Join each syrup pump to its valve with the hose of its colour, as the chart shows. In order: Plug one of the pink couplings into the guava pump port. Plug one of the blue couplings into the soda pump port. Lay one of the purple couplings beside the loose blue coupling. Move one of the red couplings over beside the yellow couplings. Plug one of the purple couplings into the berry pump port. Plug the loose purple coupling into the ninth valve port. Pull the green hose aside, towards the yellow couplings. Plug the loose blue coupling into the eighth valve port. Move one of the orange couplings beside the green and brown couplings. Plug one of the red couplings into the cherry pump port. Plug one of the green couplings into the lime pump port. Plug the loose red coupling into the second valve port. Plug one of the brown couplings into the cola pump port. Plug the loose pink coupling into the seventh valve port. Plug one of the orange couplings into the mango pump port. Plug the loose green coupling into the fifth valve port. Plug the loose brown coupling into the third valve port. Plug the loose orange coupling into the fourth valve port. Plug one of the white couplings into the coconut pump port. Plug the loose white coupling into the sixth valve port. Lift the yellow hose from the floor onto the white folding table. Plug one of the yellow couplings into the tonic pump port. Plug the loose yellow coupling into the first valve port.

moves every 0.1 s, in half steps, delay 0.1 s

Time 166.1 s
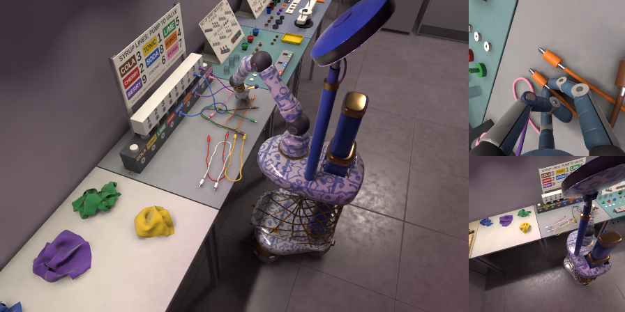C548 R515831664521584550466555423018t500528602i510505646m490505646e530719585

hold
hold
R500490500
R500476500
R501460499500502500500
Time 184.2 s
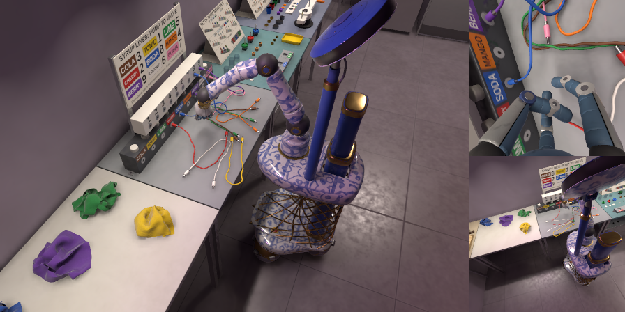C548 R458808599489588547518548414026t500528603i515509646m485509646e535710564

R573510533504590498500
R576510533504592496500
R575508531503592494500
R575508534503592497500
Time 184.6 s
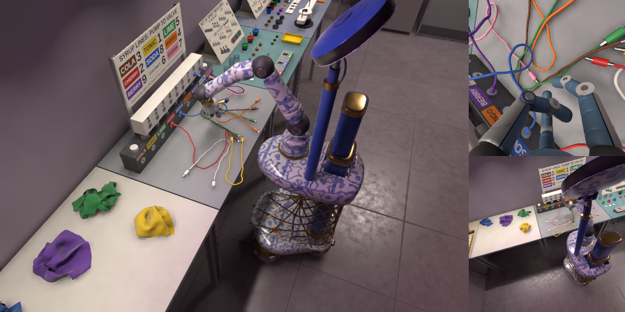C548 R477810606524587544457550425026t500528603i515509646m485509646e529713565

R575508534503590497500
R575508534501590496500
R573506533501590496500
R573506533501590496500
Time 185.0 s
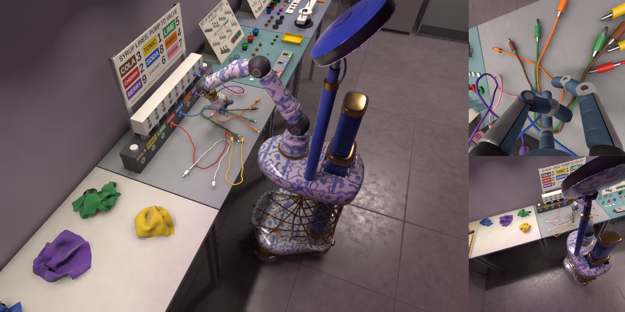C548 R491812611545586524424551460026t500528603i515509646m485509646e527715569

R575508531498588496500
R572512531498584496500
R563518526500572497500
R553524519500560497500
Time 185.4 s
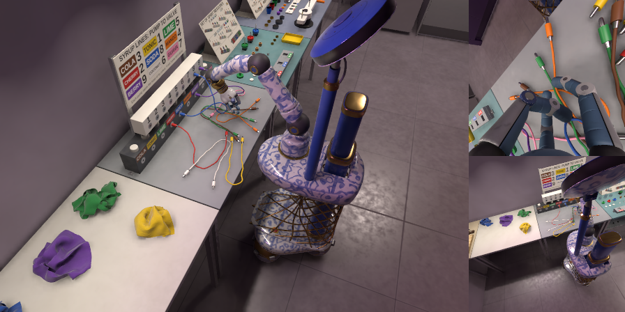C548 R506814617553585493416553512026t500528603i515509646m485509646e528718577

R540530513499544499500
R530534509499530499500
R519534504500516500500
R510530501
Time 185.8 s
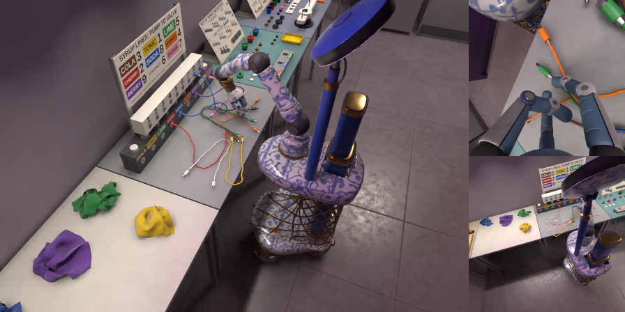C548 R515821619549584477424555536026t500528603i515509646m485509646e528721585

R504522498
R504514498
R501506499
hold
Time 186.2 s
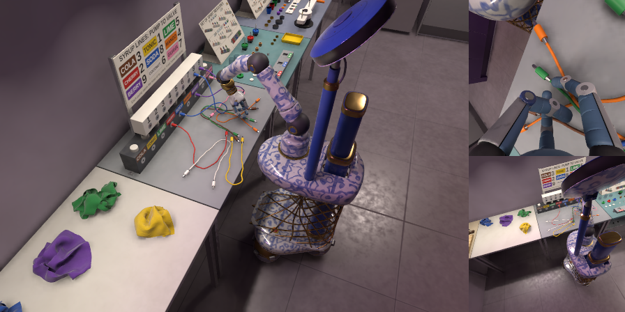C548 R515825618549584476424555536026t500528603i515509646m485509646e527722585

hold
R500500500
hold
R504504498
R508508497500502500500
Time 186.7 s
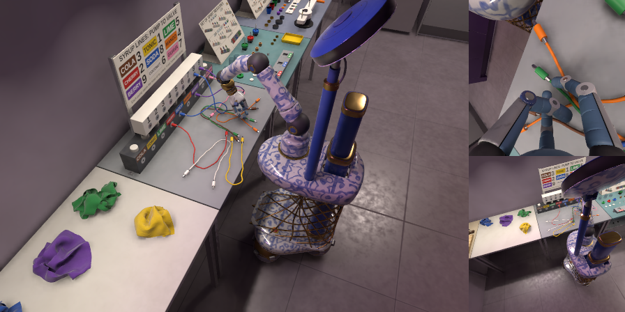C548 R515825618549584477424554536026t500528603i515509646m485509646e527722585

R515514495500504500500
R517518494500504500500
R513520495
R508520497500502500500
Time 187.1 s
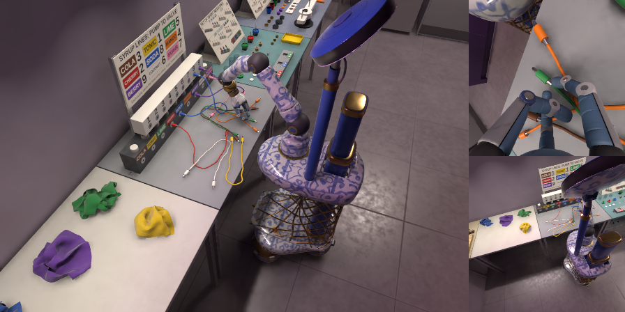C548 R518828618549584476425554537026t500528603i515509646m485509646e527722586

R504516498
R503510500
hold
Ri501502501m500502501
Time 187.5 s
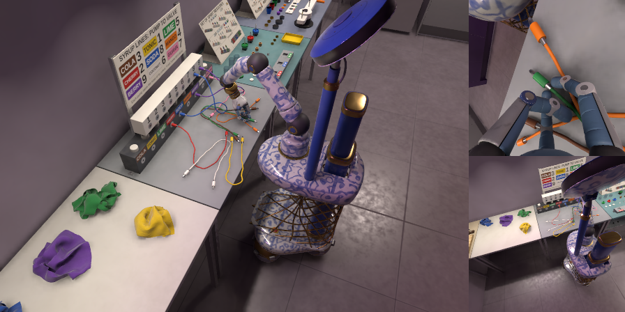C548 R519831617548584475425554538025t500528603i515507646m486508646e527723587

Ri501503502m499503502
Ri501504503m498504503
Ri491498500m509497500
Ri486495495m514494495
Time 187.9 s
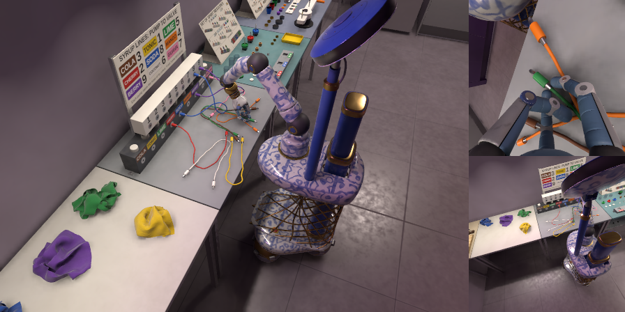C548 R519831617548584475425554538024t500528603i514507647m486508647e527723587

R501504499m512495495
Ri491499496m509499496
hold
Ri491501497
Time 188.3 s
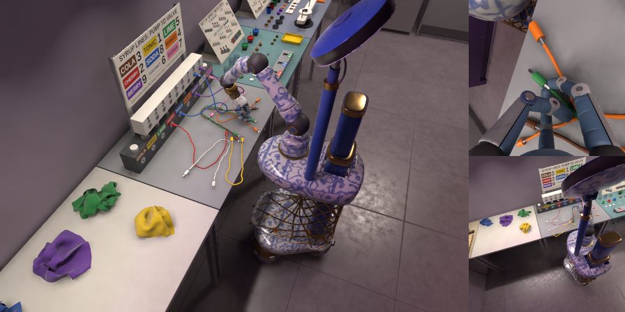C548 R519831617548584475425554538018t500528603i510504646m490504646e527723587

Rt500500498
hold
hold
hold
Ri506503500m494503500
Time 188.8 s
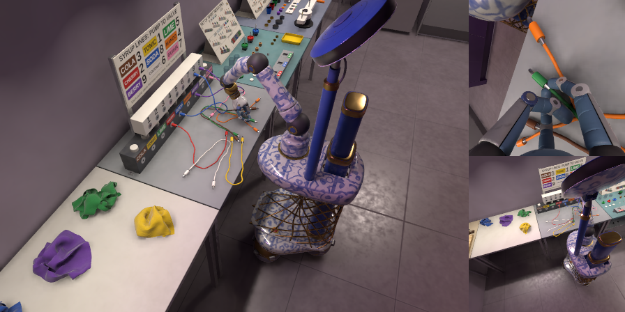C548 R519831617548584475425554538018t500528601i510505646m490504646e527723587

Rt500500501i508504499m492504499
Ri508505499m492505499
Rt500500501i508505499m492505499
Rt500500501i507505501m493505501
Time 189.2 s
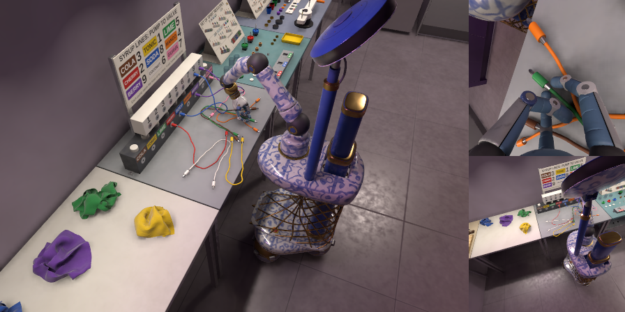C548 R519831617548584475425554538028t500528602i517508644m483508644e527723587

Ri505504503m496504503
Ri497500503m504500503
Ri491497501m509498501
Ri491498501m509498501
